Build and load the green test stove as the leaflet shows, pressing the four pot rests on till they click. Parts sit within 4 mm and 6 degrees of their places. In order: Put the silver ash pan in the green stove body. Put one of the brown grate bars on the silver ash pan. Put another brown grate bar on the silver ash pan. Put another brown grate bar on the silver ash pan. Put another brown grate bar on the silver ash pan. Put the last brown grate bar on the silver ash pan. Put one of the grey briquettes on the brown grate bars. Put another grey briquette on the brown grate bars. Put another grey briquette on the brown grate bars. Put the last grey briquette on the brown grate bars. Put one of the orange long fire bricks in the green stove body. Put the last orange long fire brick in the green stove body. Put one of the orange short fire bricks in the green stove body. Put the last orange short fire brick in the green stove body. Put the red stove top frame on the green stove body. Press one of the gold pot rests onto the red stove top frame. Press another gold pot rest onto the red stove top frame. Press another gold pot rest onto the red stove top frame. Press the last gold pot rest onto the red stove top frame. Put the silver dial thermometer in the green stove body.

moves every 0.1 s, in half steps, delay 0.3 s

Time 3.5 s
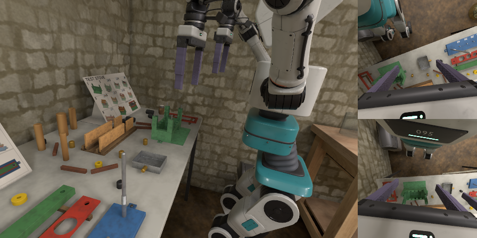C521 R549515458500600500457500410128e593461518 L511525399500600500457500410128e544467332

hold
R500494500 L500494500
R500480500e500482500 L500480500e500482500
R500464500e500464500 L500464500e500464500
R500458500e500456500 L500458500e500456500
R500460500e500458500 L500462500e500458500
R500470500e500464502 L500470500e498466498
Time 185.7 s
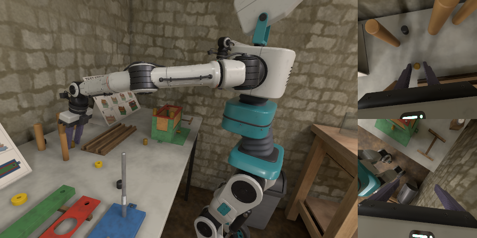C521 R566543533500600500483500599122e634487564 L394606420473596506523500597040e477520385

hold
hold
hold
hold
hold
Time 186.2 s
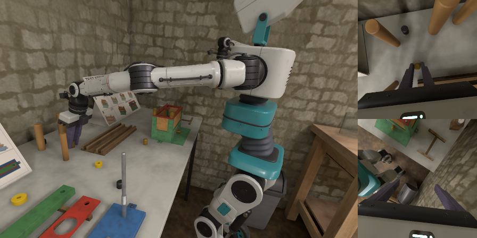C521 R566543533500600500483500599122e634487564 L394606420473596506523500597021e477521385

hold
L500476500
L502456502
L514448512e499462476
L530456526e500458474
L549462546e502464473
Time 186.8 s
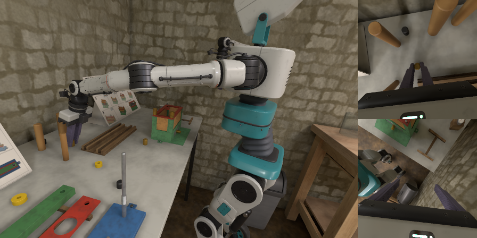C521 R566543533500600500483500599122e634487564 L394605420473596506523500597021e477520384

L565470560
L572474567
L572474569
L574474568
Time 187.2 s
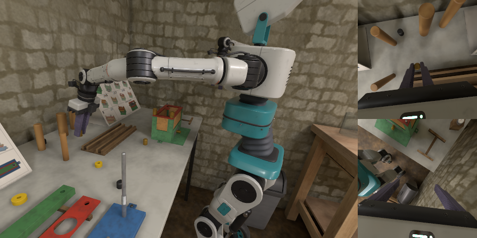C521 R566543533500600500483500599122e634486564 L402594428473596506523500597021e477511378

L574474568
L574474568
L574474568
L572474569e498478531
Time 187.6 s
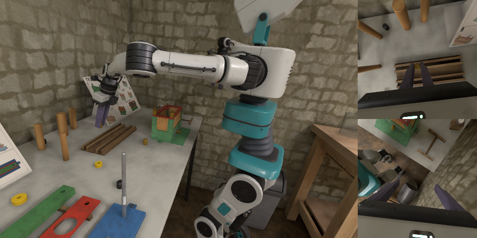C521 R566543533500600500483500599122e634487564 L418588442473596506523501597021e477507377

L572474567e498476541
L574474566
L574476568
L572474569
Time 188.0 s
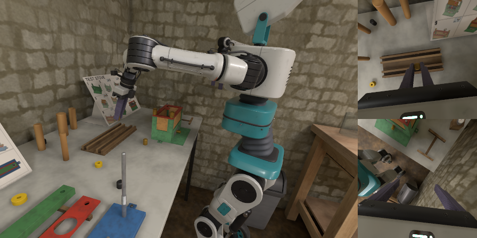C521 R566543533500600500483500599122e634486564 L434582458473596506523500597021e476503383

L572474569
L572474567
L574474566
L574474568
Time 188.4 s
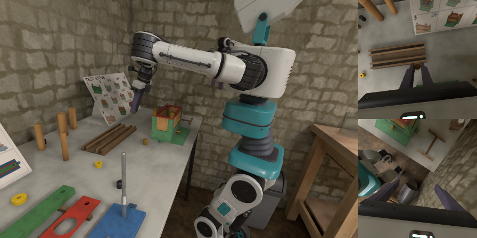C521 R566543533500600500483500599122e634486564 L451577473473596506523500597021e476499393

L572474569e520480570
L572474569
L574474566
L572474567
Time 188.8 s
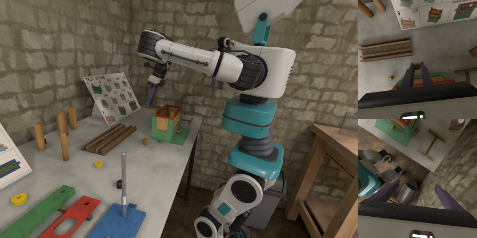C521 R566543533500600500483500599122e634486564 L467571488473596506523501597021e479496407

L567476563502500500500
L556484551
L539494535
L521510519
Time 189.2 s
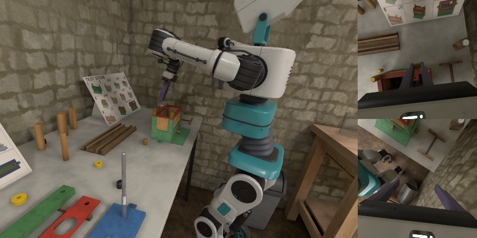C521 R566543533500600500483500599122e634487564 L483565502473596506523500597021e485492423

L507522507
L500518502
hold
hold
